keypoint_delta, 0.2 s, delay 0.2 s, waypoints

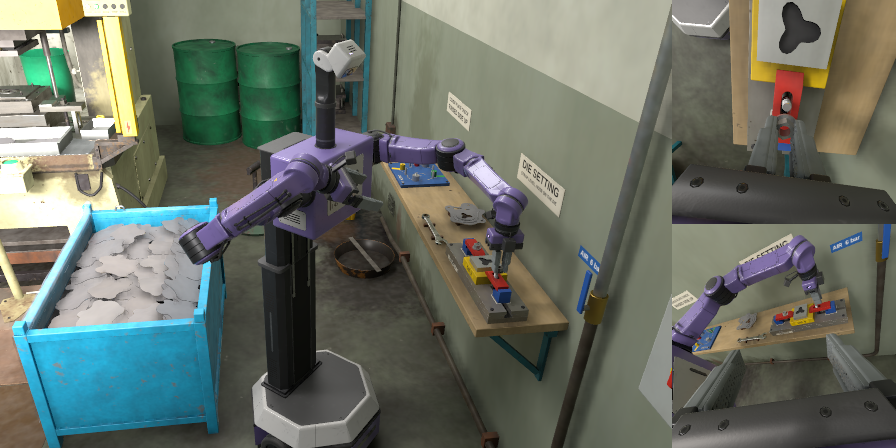R 89 604 1309, 76 44 47, 36 31 -88, 94. L 493 891 1414, 1 100 1, 100 -1 7, 18. Base. Camera 1018, 1 47 88, 100 -1 0

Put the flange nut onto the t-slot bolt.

R500500500 L500505509481500497517500499 B500500501
